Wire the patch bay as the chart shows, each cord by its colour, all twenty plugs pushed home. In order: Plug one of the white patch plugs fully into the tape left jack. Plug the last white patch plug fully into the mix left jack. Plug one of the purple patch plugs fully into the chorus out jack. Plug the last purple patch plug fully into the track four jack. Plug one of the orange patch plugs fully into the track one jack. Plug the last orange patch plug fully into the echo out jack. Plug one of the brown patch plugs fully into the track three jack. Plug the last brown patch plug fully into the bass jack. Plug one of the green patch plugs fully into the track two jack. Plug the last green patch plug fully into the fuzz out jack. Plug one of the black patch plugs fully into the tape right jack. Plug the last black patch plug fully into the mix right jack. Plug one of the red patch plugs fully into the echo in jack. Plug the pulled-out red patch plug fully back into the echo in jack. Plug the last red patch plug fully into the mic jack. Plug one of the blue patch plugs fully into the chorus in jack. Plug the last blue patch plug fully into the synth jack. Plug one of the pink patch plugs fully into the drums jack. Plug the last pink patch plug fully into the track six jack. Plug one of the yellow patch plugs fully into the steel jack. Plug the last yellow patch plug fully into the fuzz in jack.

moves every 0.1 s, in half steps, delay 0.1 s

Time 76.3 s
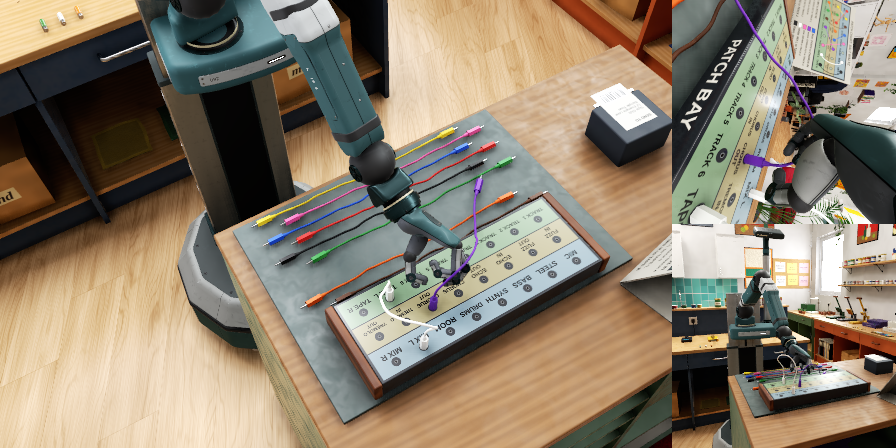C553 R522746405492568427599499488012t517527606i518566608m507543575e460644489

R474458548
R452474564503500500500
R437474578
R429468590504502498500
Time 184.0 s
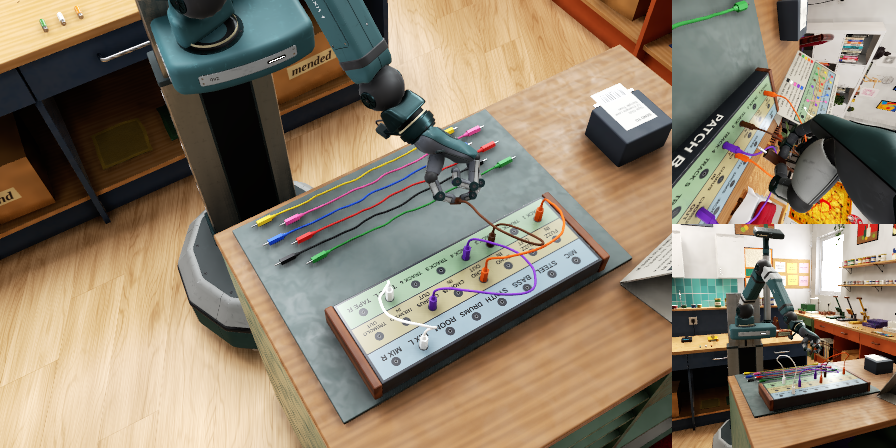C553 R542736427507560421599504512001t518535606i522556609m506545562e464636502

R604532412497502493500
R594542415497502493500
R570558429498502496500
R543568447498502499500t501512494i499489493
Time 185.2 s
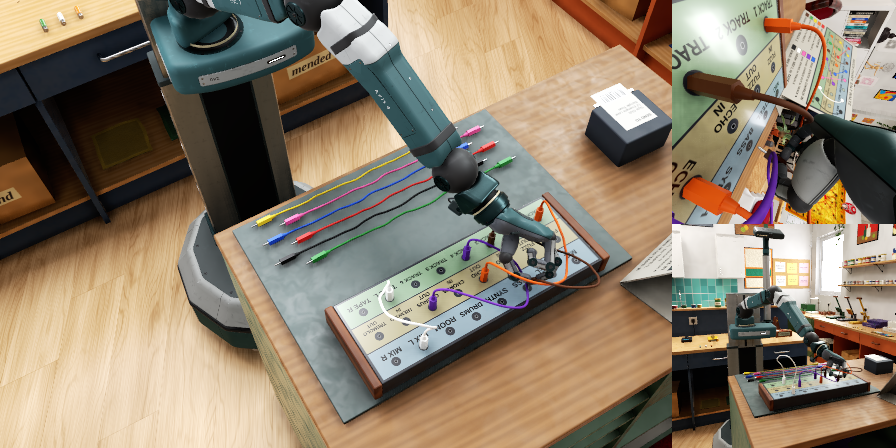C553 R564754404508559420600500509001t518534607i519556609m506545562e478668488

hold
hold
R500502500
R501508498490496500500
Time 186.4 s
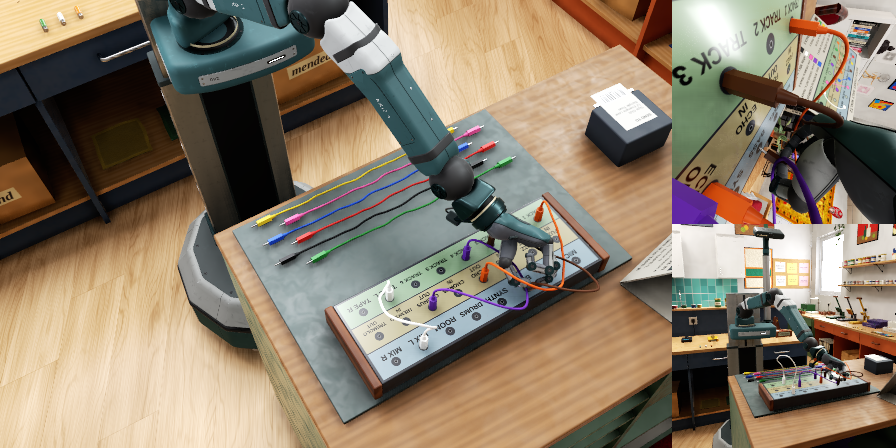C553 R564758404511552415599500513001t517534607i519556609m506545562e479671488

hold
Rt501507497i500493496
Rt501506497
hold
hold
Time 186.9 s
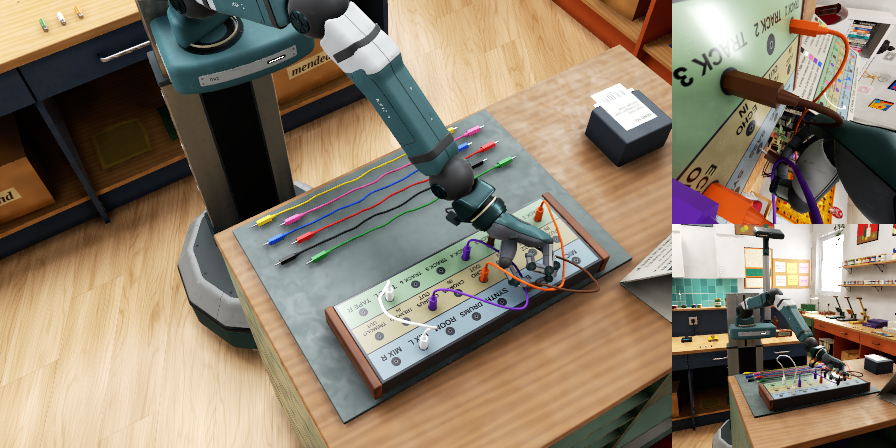C553 R564758404511552415599500513001t517534607i518556609m506545562e479671488

hold
R499502502504502501500
R498502503509502501500
R497502508513504502500
R497502510514504500500t502508496i502492495
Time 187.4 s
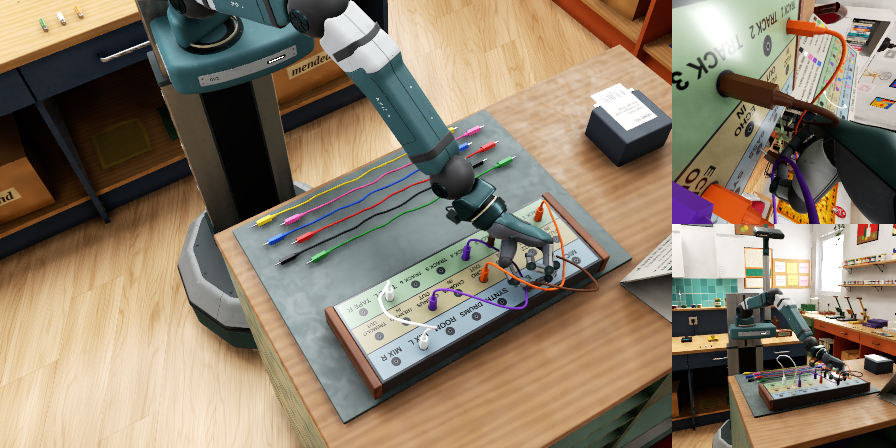C553 R564758404509555417599500511001t517534607i518556609m506545562e479670488

R497504510513504502500t502509496i502491494
R497506510513504502500t502510495i502490493
R498508513513504502500t502511495i502489493
R498508513513504502500t503512494i503488492
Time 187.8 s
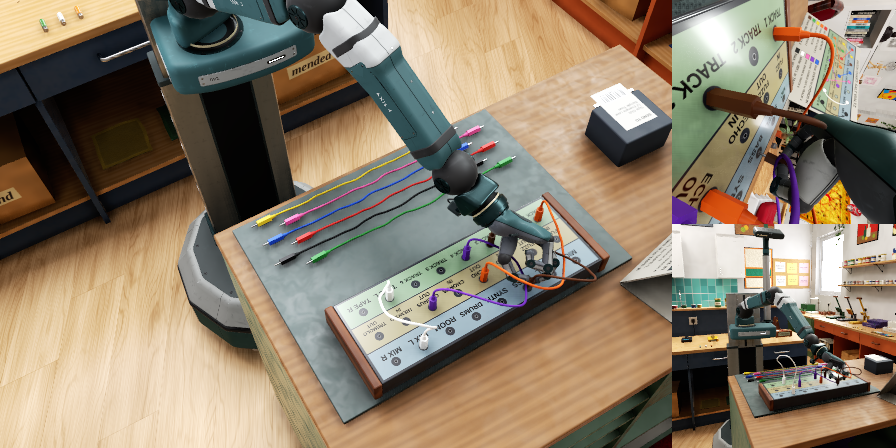C553 R564758406506563422600500508001t516534607i518556609m506545562e479669488

R498510513
R499512509504502501500
R499512502
R500508497
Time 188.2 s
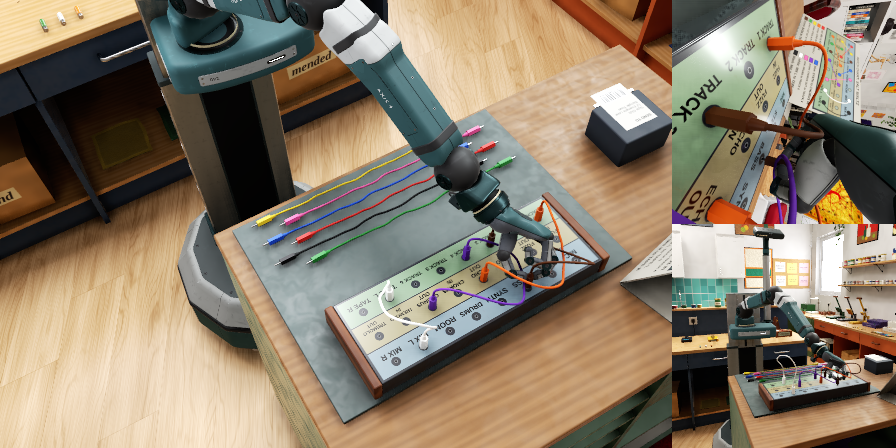C553 R563759408505567426600500507002t516534607i518556609m506545562e479668489

R500508497
R497508498
hold
hold
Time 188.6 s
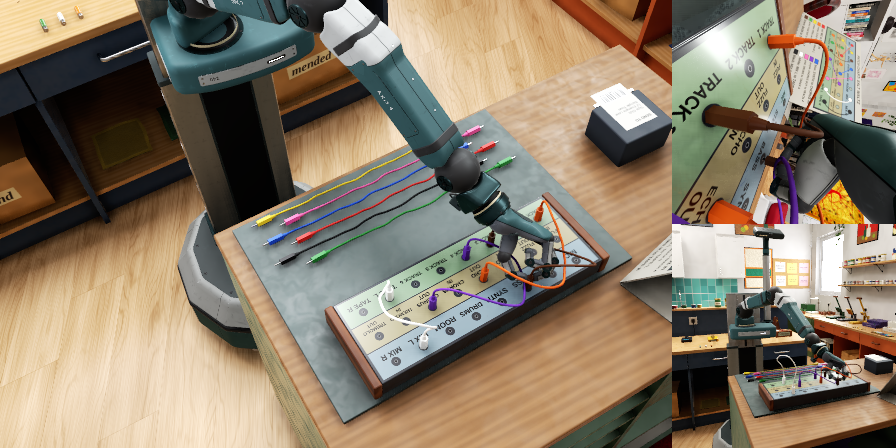C553 R563759408505567426600500506002t516534607i518556609m506545562e479669489

hold
R498502499
R498498499t502509495i502492495m500499503
R498496499t501503498i500500498m500498507
R498492499t501498499i499506499m500500508
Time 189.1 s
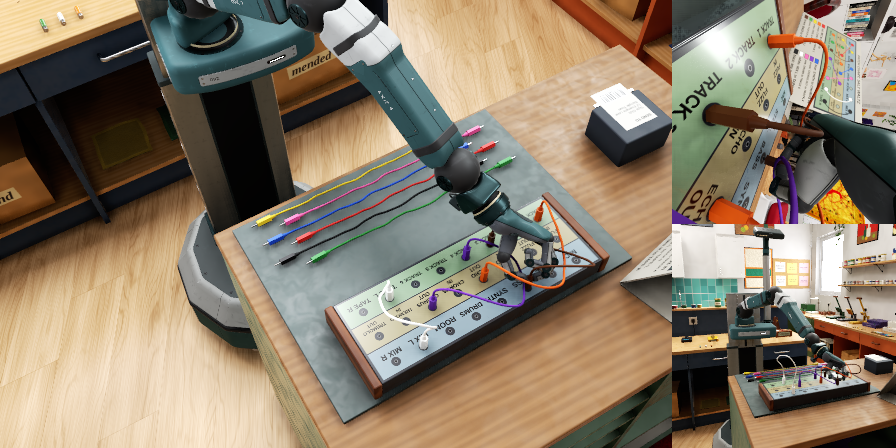C553 R563759408504567426600500506002t517534607i519557609m506544565e479668489

R499486494t501497500i499506499m500501507
R501482491t500496500i499506500m500500502
R503486495t500498500i500502500m500500502
R504488498m500500502
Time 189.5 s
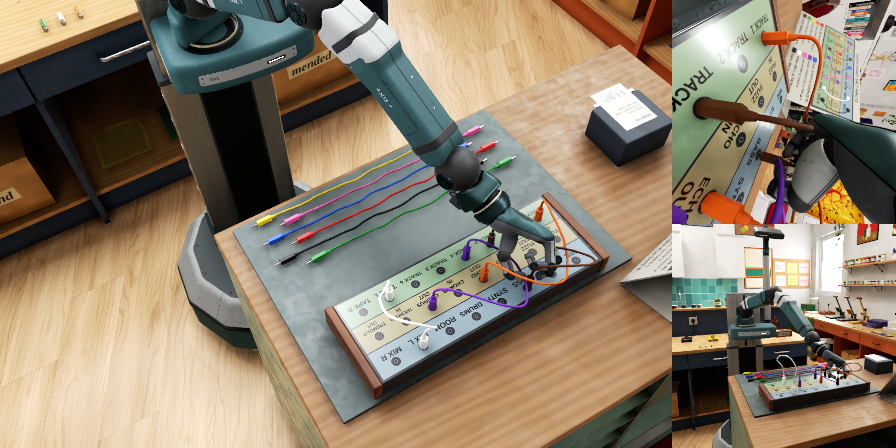C553 R563756406504567426600500506008t518531606i518564608m506544571e478667489

hold
Rm500500502
hold
hold
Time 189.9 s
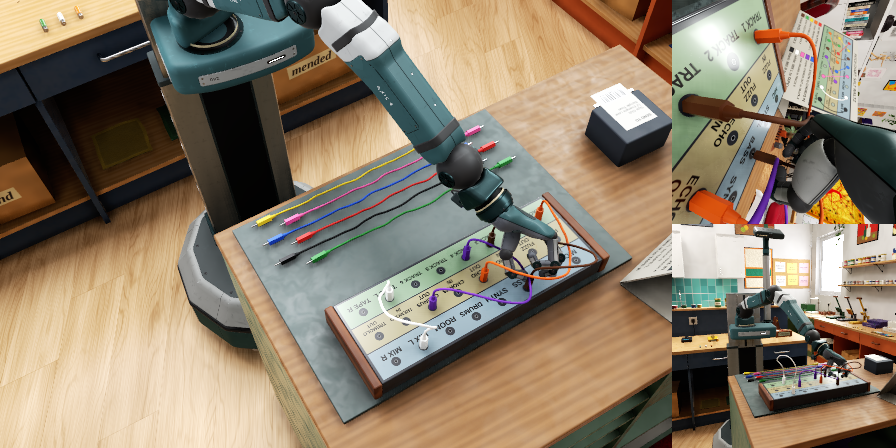C553 R564756406504567426600500506008t518531606i518563608m506544574e478667489

hold
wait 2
Rt500505500i500495500
hold
Ri501495500
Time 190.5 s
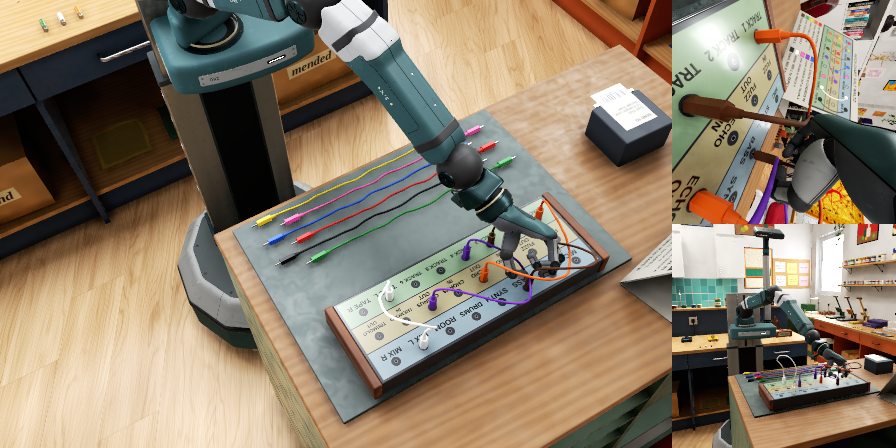C553 R564756406504567426600500506004t517533607i518560608m506544574e478667489

Ri501495500
Ri500495500
Rt500497500i500495500
Ri501495500
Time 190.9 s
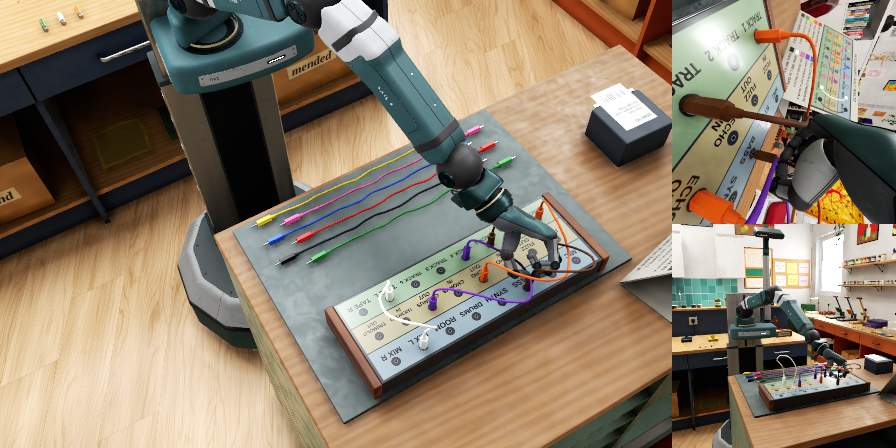C553 R564756406504567426600500506001t517533607i519554608m506544574e478667489

Rt501502498i501498498
Rt502512495i502492495m500500498
Rt503520489i503486489m500500497
Rt503524485i503481485m500500497
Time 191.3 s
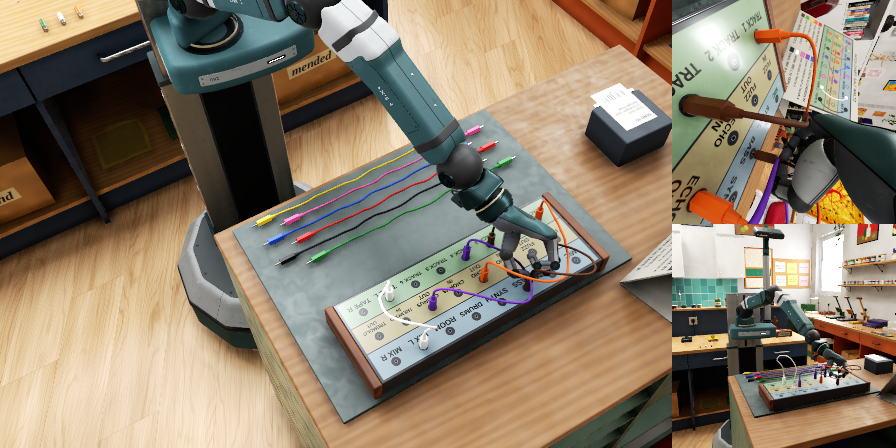C553 R564756406504567426600500506000t518536606i521552607m506544572e478667489

Ri503481485m500500497
Rm500500497
Ri504481486m500500497
R499502502t503521487m500500497
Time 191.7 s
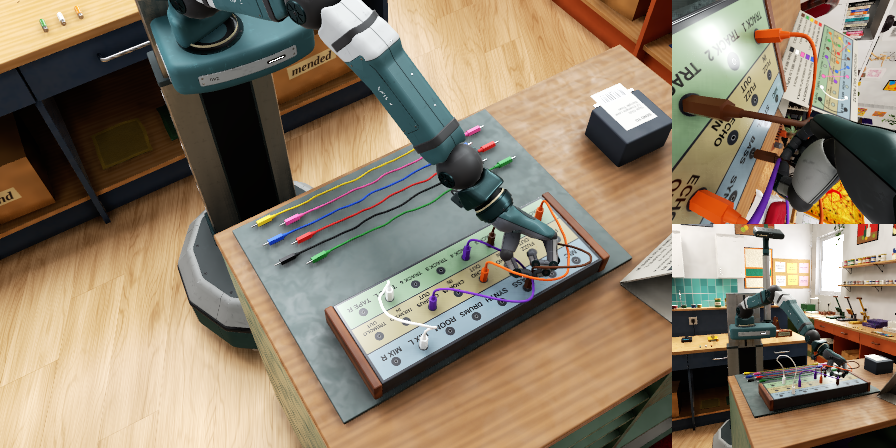C553 R564755406504567426600500506000t517538605i519552607m506544569e478667489

R499506502m500500497
Rt504521486i505480485m500500497
R500508500t504522486m500500497
Rm500500497
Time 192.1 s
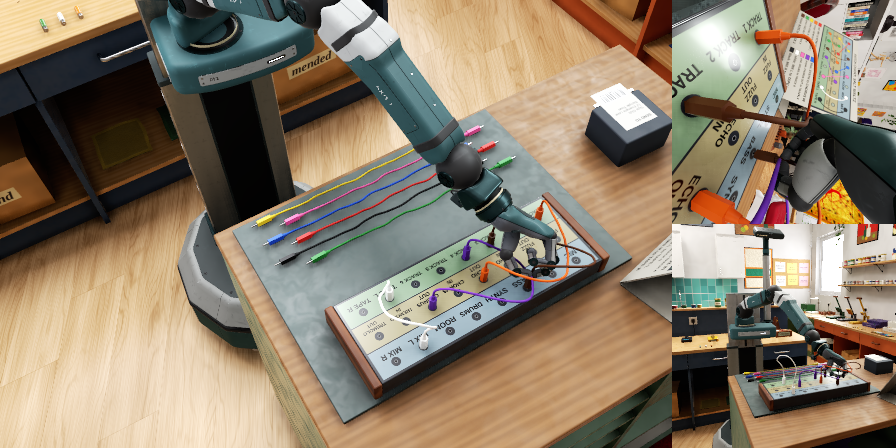C553 R564756406504567426600500506000t517538605i519552607m507544565e478667489

hold
R498508499m500501498
hold
hold
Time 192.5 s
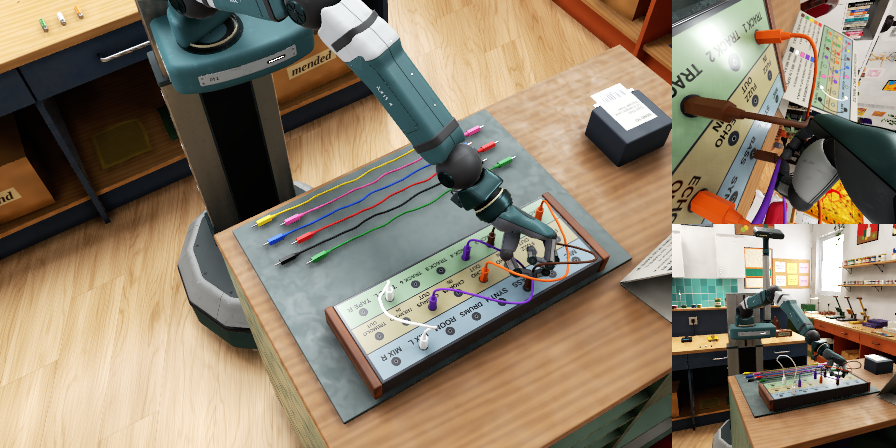C553 R564756406504567426600500506000t517539605i519552607m507545563e478667489

hold
hold
hold
hold
hold
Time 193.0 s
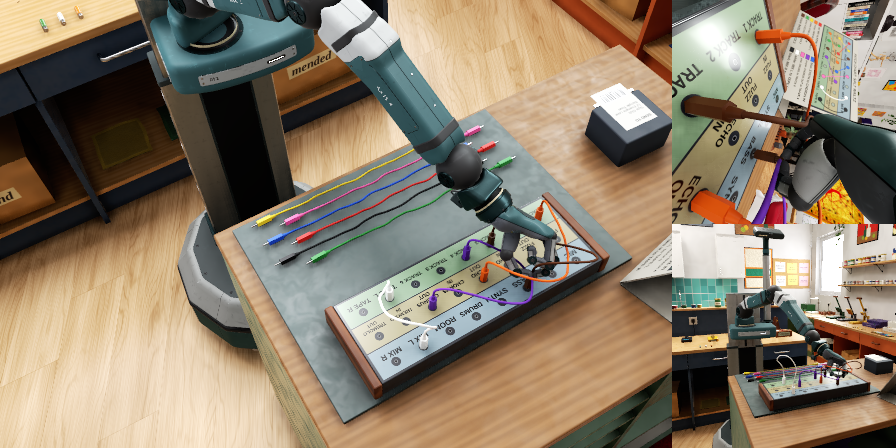C553 R564756406504567426600500506000t517539605i519552607m507546562e478667489

hold
hold
hold
hold
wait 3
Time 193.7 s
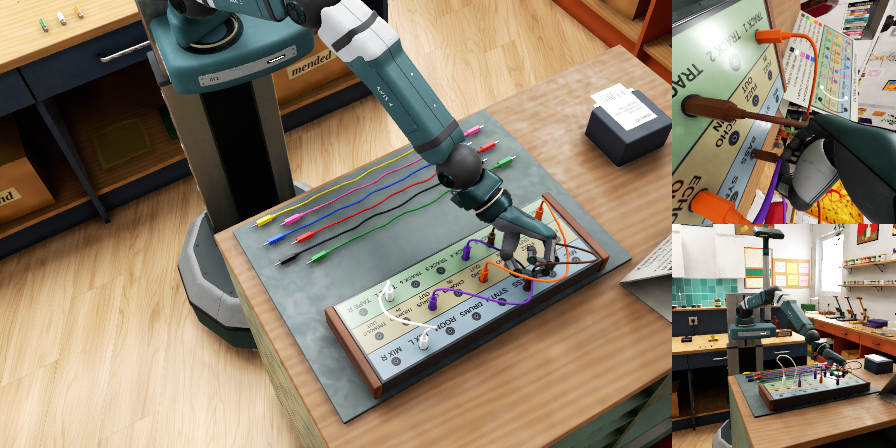C553 R564756406504567426600500506000t517539605i519552607m507546562e478667489

hold
R500500500
Ri505479484
hold
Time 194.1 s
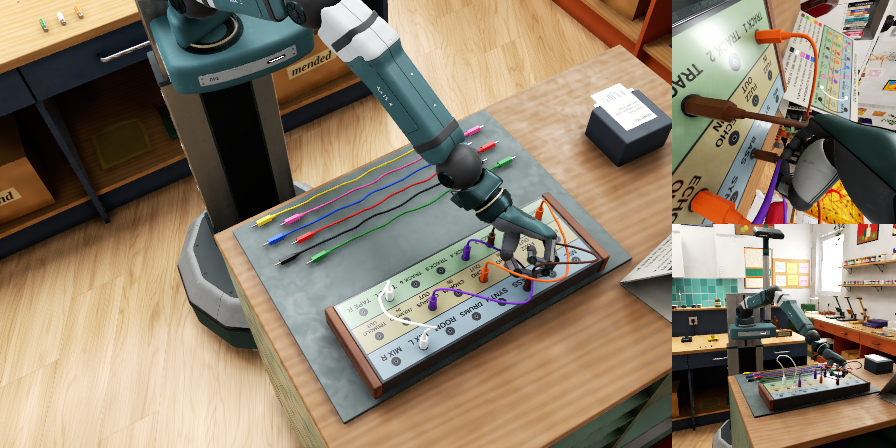C553 R564756406504567426600500506000t517539605i519552607m507545562e478667489

hold
hold
R500500500
hold
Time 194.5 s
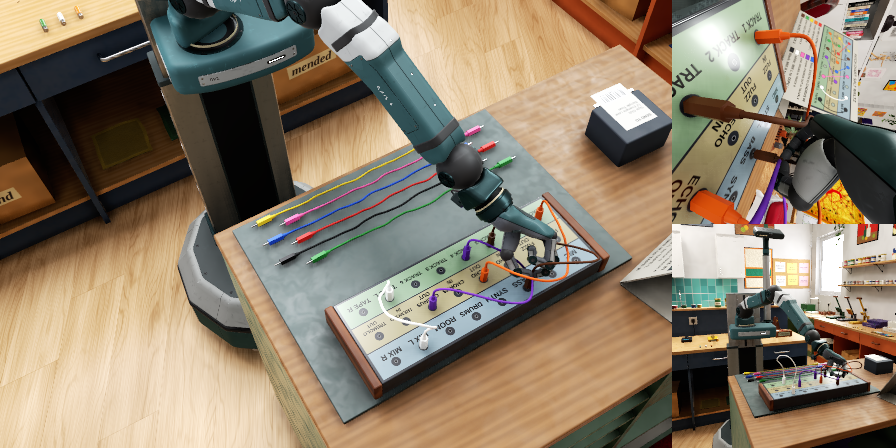C553 R564756406504567426600500506000t517539605i519552607m507545562e478667489

Rt504522485
hold
Rt505521486i505480484m500500501
R498506499t503513492i503488491m500498503
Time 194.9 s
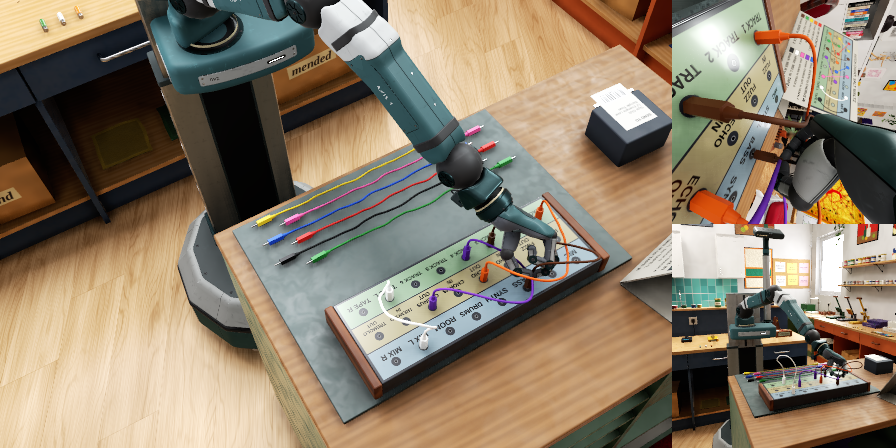C553 R564755407504567426600500506000t516539605i519551607m507545562e478667489

R498510499t502500498i500503498m500497506
Rt501493502i498511500m500500507
Rt502491503i499512501m500500506
Rt502492502i499510502m500500505
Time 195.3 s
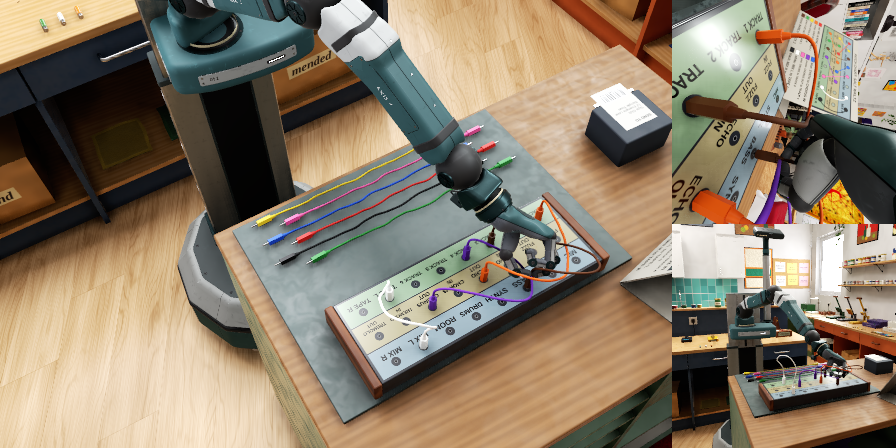C553 R563756406504567426600500506001t517535606i518558607m507544569e479668489

Rt501495500i499503500m499500505
Rt500499499m499501507
Rt500501500m499501506
Ri500499500
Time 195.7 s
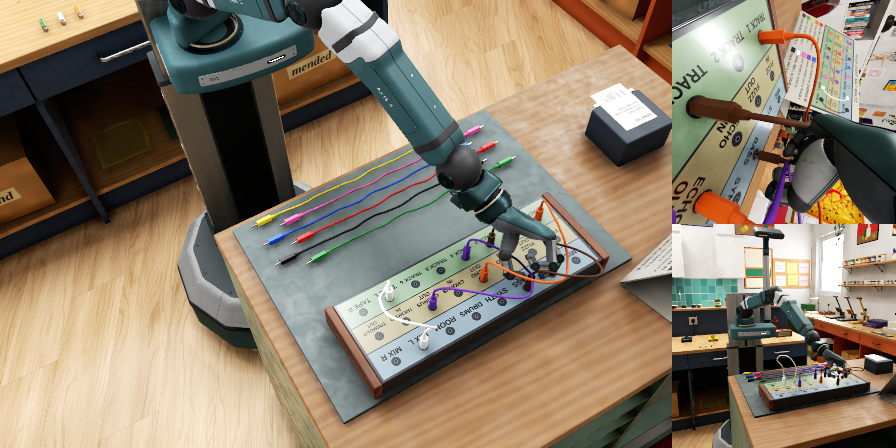C553 R563757407504567426600500506010t518529607i518564608m506543576e479668489

Rt500502500
R501498498m500501502
R500496500
R499498504i500499500m500501501
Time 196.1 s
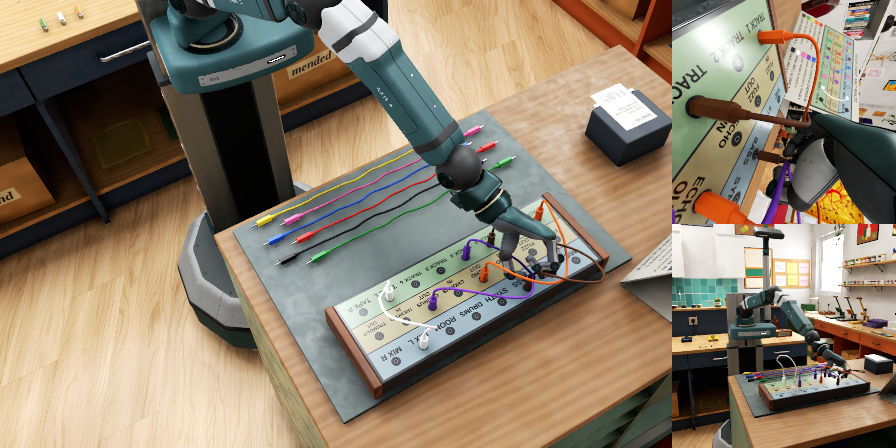C553 R564756407504567426600500506008t518531607i518564608m506543577e478667489

R500500507
R499498504m501500500
R500496500m500500499
Rm500500498
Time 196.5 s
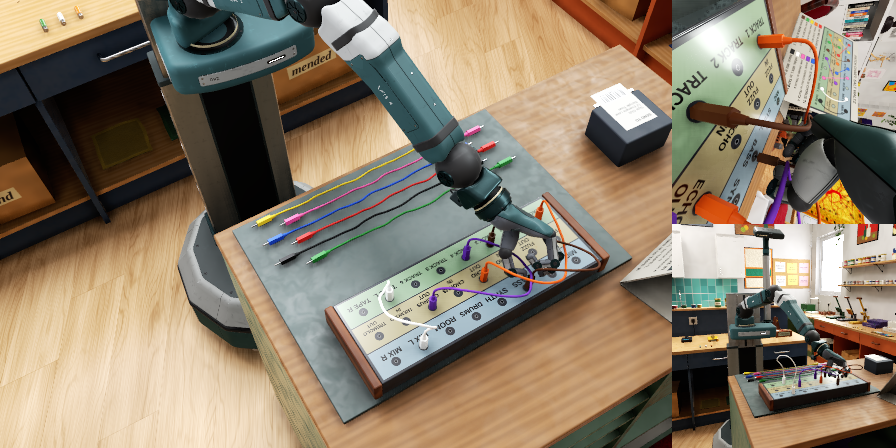C553 R564756408505567426600500506007t518531607i518564608m506544577e478666489

hold
Rm500500498
hold
Rt500504500i501495500
R500500497
R501500496t500504500i501495500
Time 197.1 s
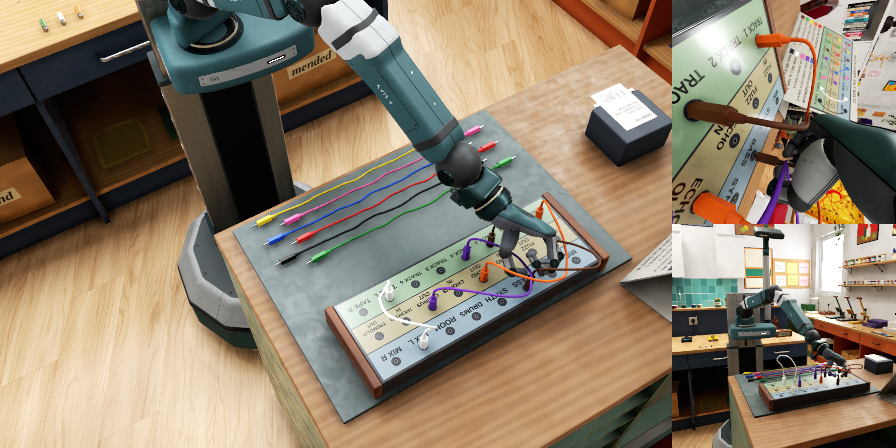C553 R564756407505567426600500506004t518533607i518561608m506544575e478667489

R501500496i500495500
Ri500495500
R500502500t499502500i500495500
R500504500t500498499i500499499
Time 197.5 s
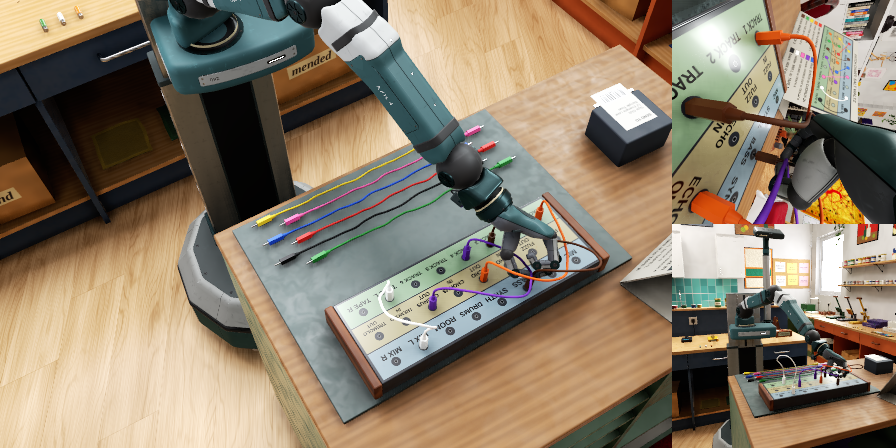C553 R564756407504567426600500506000t518536607i519555608m506544574e478667489

R498506499t501506496i502493496m500500498
R498506499t502515491i503485490m500500497
Rt503520488i504481487m500500497
Rt503522486i504480485m500500497
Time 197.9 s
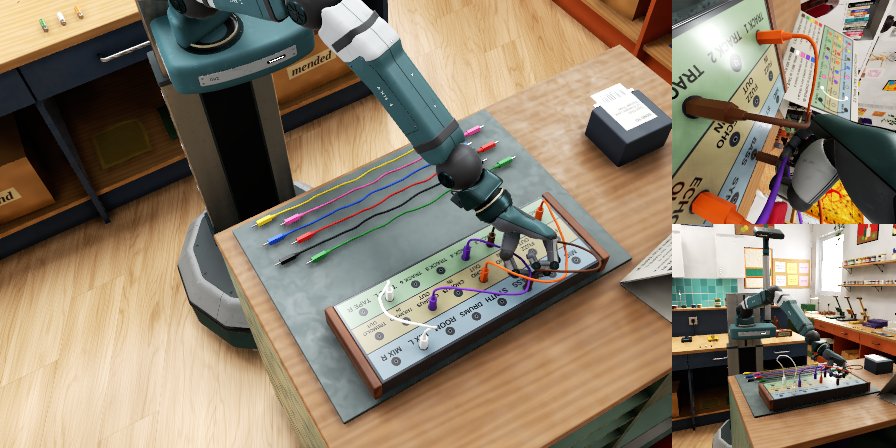C553 R564756407505567426600500506000t518537606i520554608m506544572e479667489

Rt503522485i505479484m500500497
Rm500500497
R497506500i505478483m500500497
R497508500t503522485m500500497
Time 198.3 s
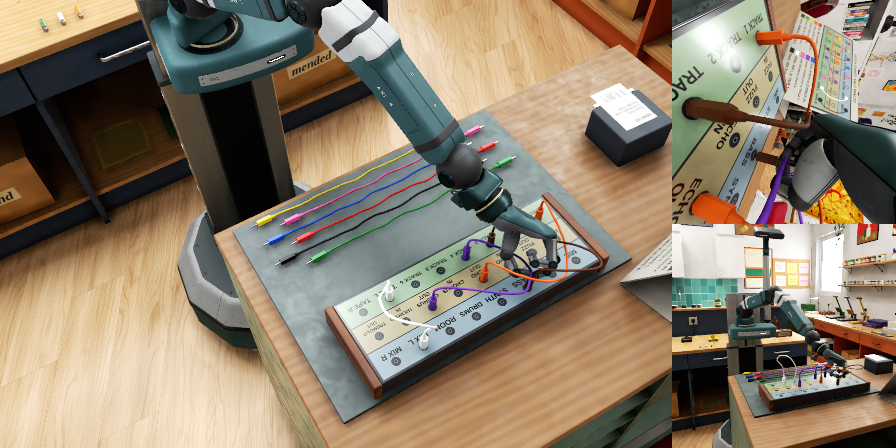C553 R564756407505567426600500506000t517537606i519554608m506544568e479667489

R494510501
R496516499t504523484m500500497
R494520498
R494522498
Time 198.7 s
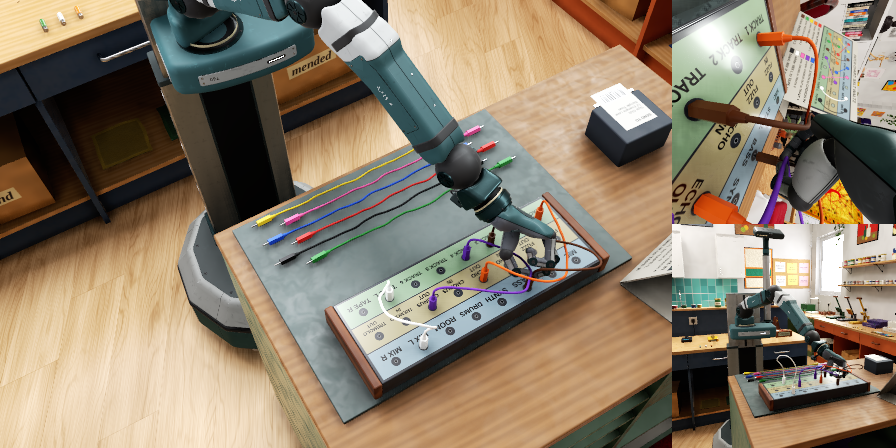C553 R564756407505566425600499506000t517538606i519554609m506544565e479668489

R494522498i506477482m500501498
R494524498
R495520497502500501500
R497520498
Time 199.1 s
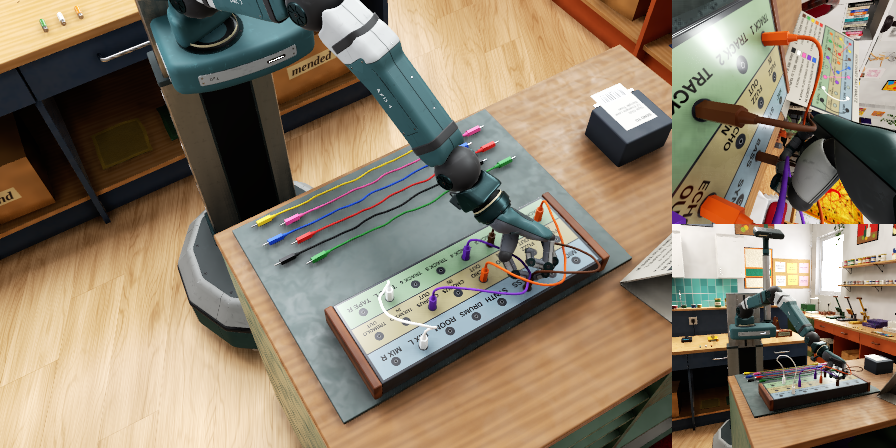C553 R563758407505566425600499506000t518538606i519554609m506545563e479668488

R497518498
R498506499
R497498500
hold
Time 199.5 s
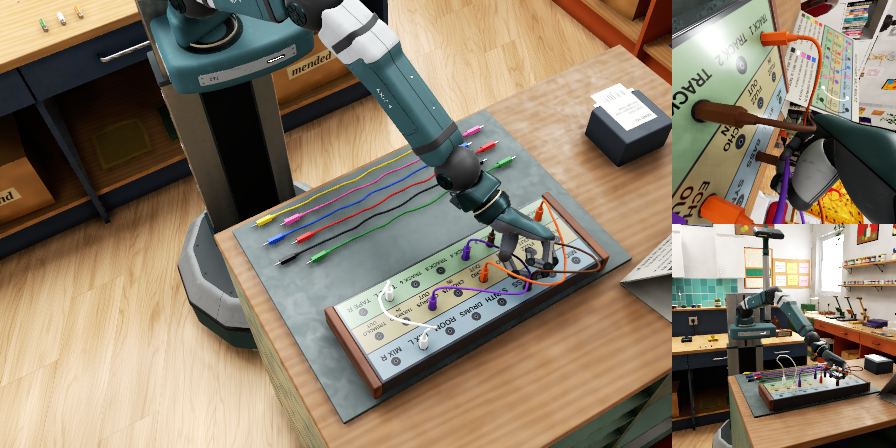C553 R563758407504567426600500506000t518538606i519554609m506545563e479668489

R498498499
hold
hold
hold
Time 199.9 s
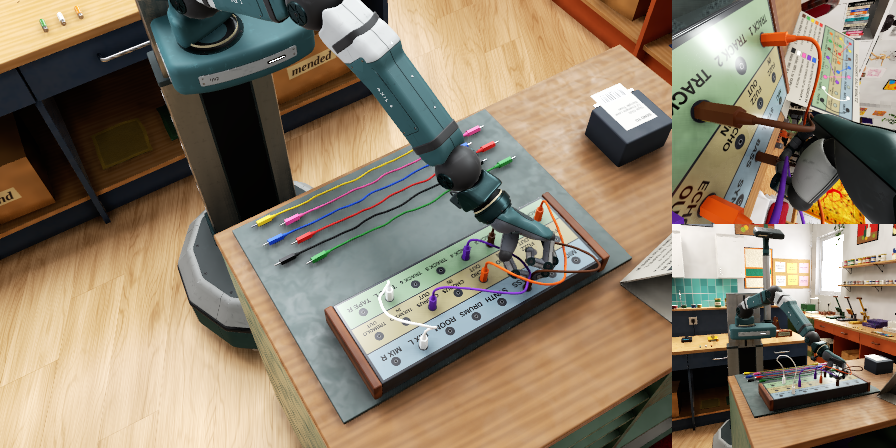C553 R563758407504567426600500506000t518538607i519554609m506545563e479668489

hold
R497496498
hold
hold
hold
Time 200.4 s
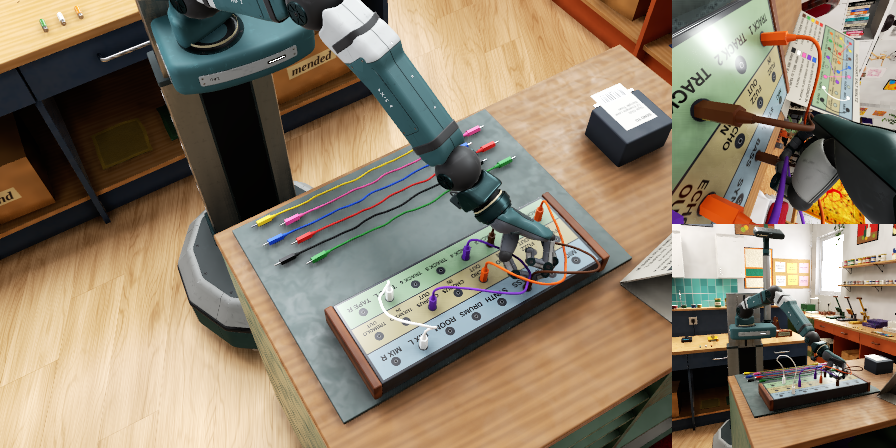C553 R563757407504567426600500506000t518538607i519554609m506545563e479667489

hold
hold
Rt503523483i506476480
Rt503522484i506477481
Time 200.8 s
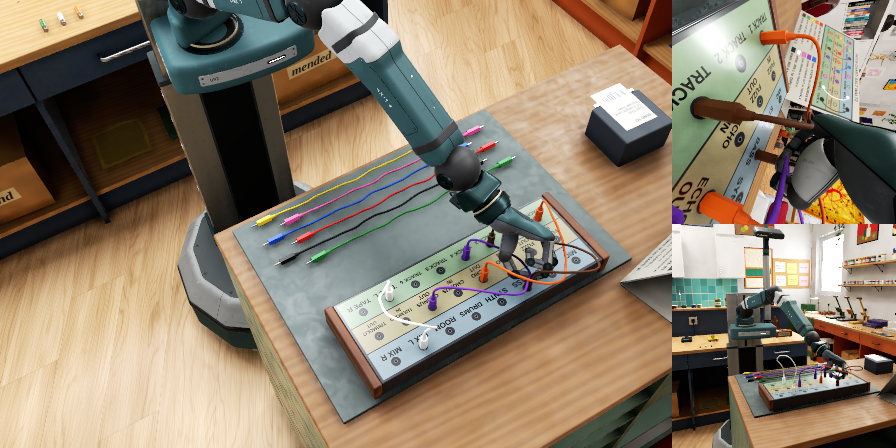C553 R563757407504567426600500506000t519538606i519554610m506545563e478667489

R499498502t501516489i504484486m500500502
Rt500502498i501499495m500499504
Rt499491501i499511498m500499509
Rt499488502i499513499m500499506
Rt498487502i498512500
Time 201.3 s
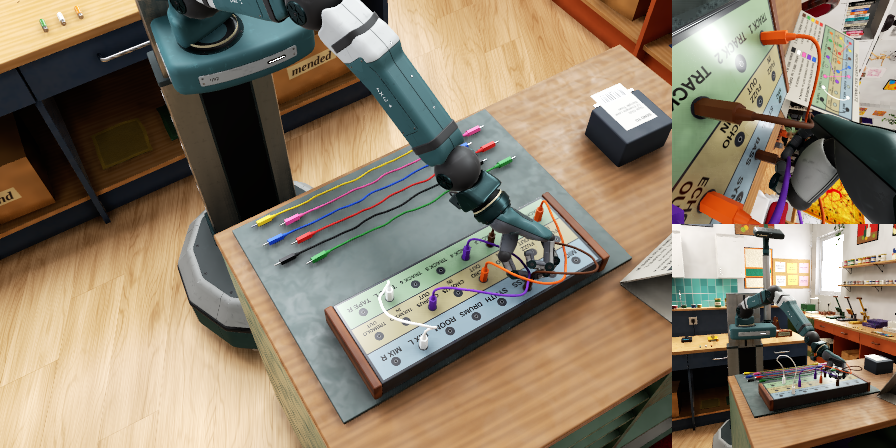C553 R563757407504567426600500506006t518532607i518562607m506543570e478667489

Rt499494499i499505500m500500504
Rt500499499
Ri500499500
Rt500501500
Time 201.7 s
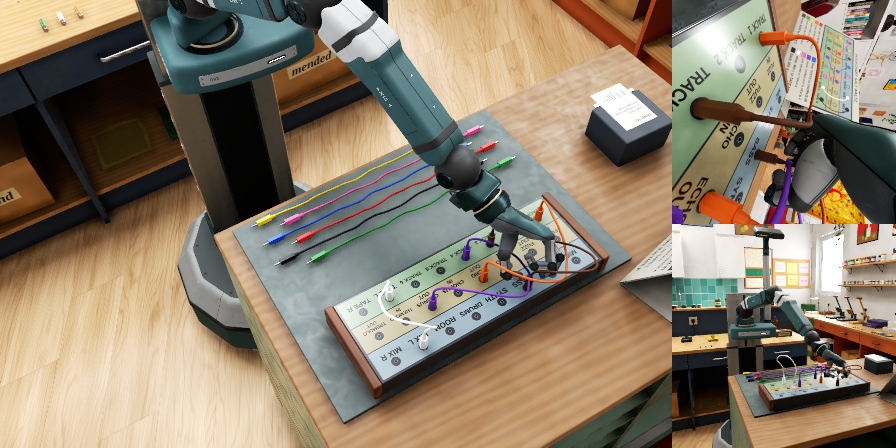C553 R563757407504567426600500506014t517527607i517567607m506543574e478667489

R500498500
R499496502
R498492506
R498482513500498500500
R499468522
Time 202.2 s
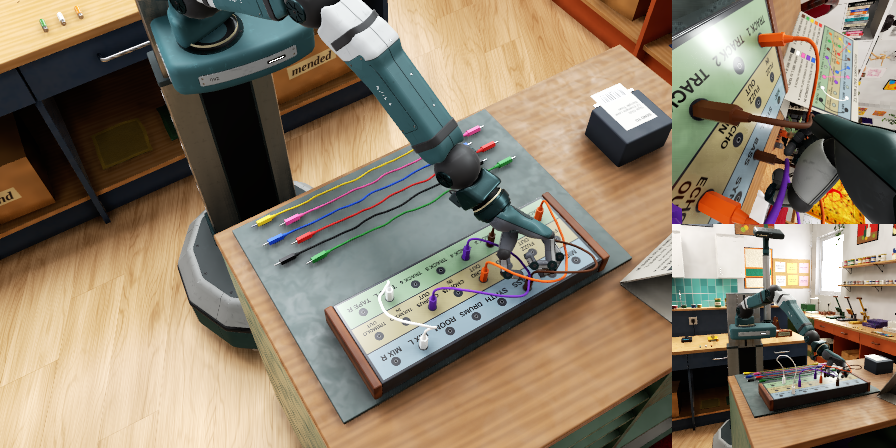C553 R563756408504567426600500506013t517527607i517567607m506543574e478665489

R499448529500496500500
R494436533
R473448538
R450470546
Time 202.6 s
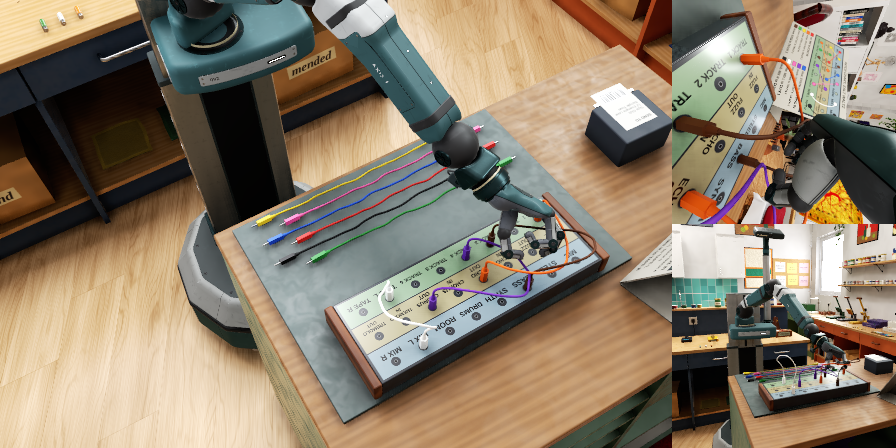C553 R561744415506567426600500508013t517527607i517567607m506543574e475653494

R429480562503502500500
R412478575504502498500
R401472584504502498500
R396472588506502499500
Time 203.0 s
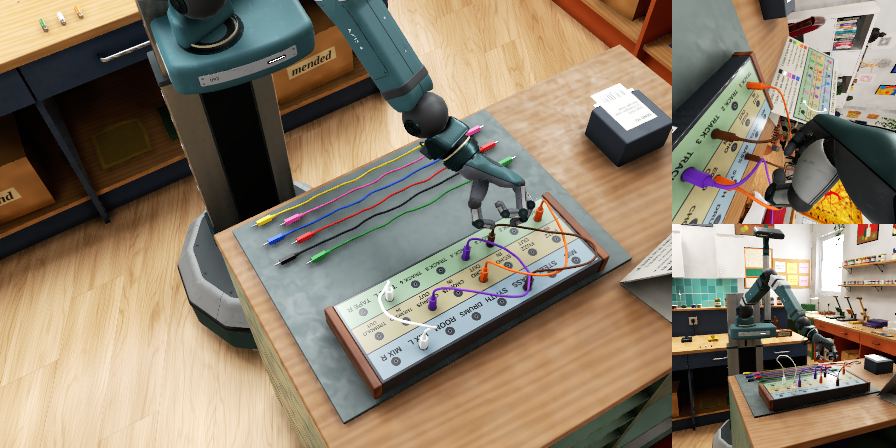C553 R547740428507568427600498507013t517527607i517567607m506543574e465637503

R399472595510504497500
R411474599517508493500
R450480599536518484500
R496488595553528476500
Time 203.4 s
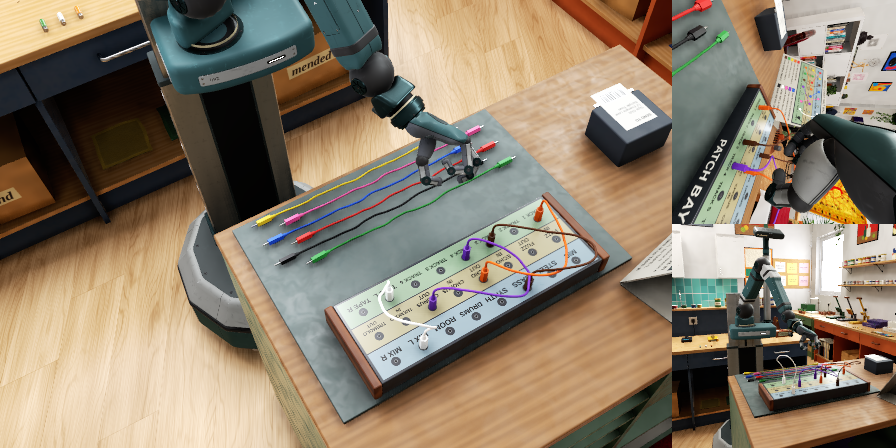C553 R527734449507574433600493503013t517527607i517567607m506543574e453623515

R538496581563534473500
R562502568566538473500
R572508561566540476500
R576512559565542477500
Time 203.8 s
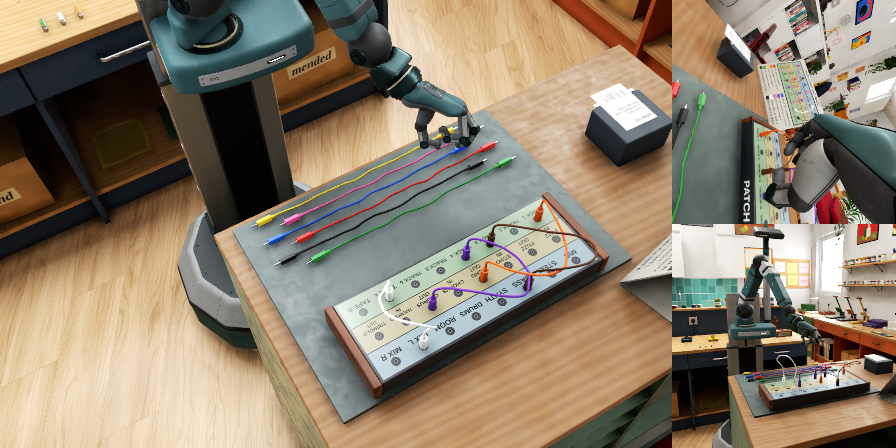C553 R536735467511595469594480471013t517527607i517567607m506543574e455623519

R579520558562544478500
R577534557560544481500
R566564552555544485500
R555590544548540487500
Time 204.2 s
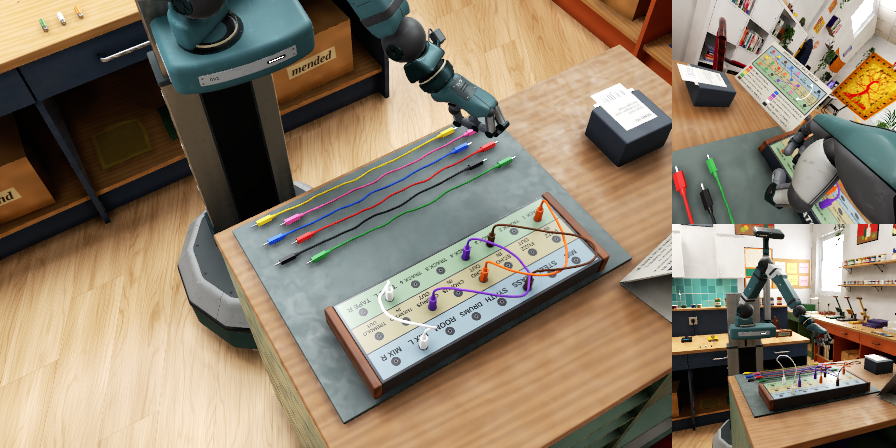C553 R552741480521597508576489436013t517527607i517567607m506543574e466630518

R533602526531528490500
R512598511515514496500
R500578503507506497500
R497556500
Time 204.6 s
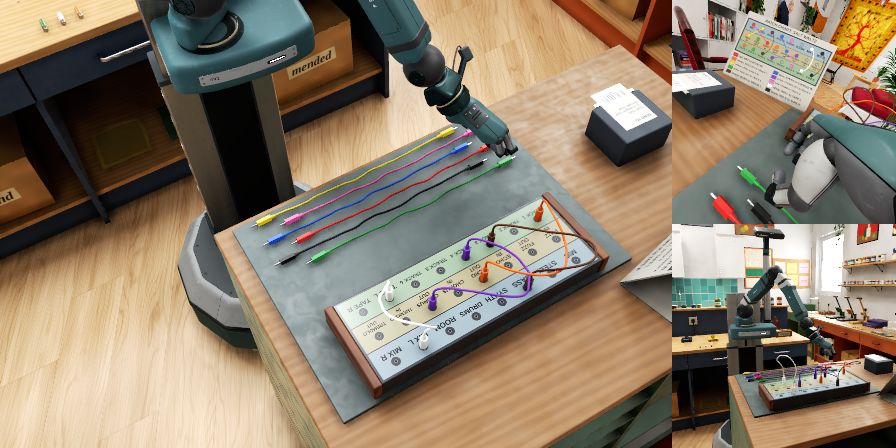C553 R558763485528593523563500422013t517527607i517567607m506543574e478642514

R498530499501502498500
R498510499
hold
R498500499
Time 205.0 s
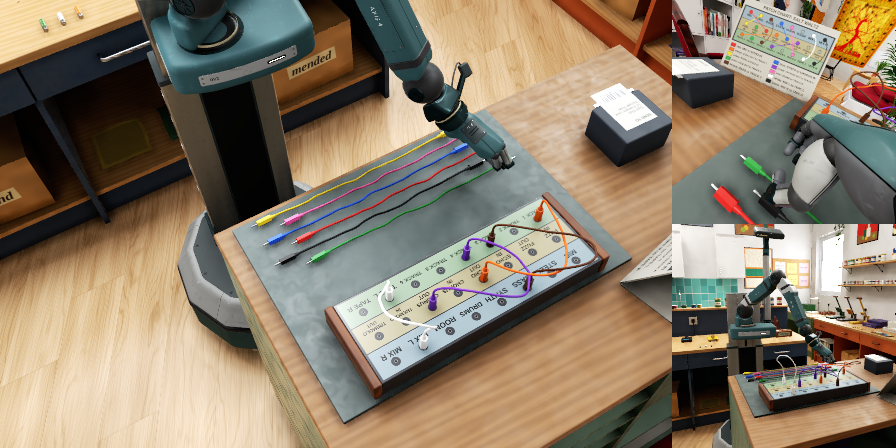C553 R558767485529593524562500422013t517527607i517567607m506543574e480644513

hold
hold
R500500500
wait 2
R521522515500496500500
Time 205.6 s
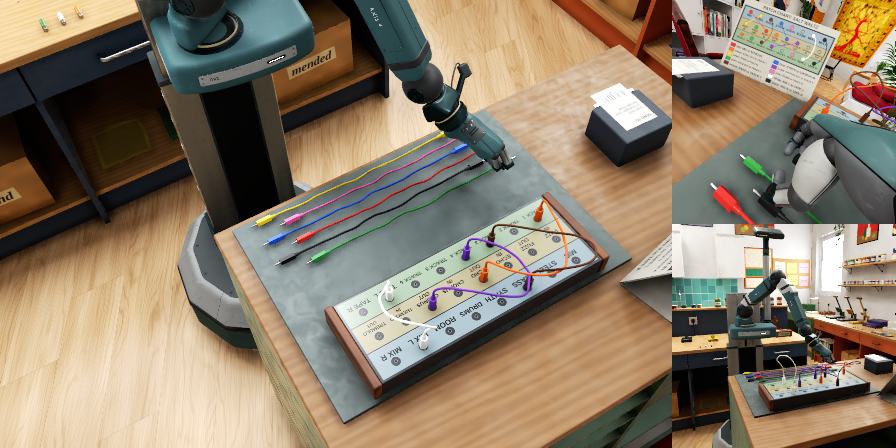C553 R558767485529593523562500422013t517527607i517567607m506543574e480645513

R539544528500492500500
R536552525500492500500
R520542514
R505530506
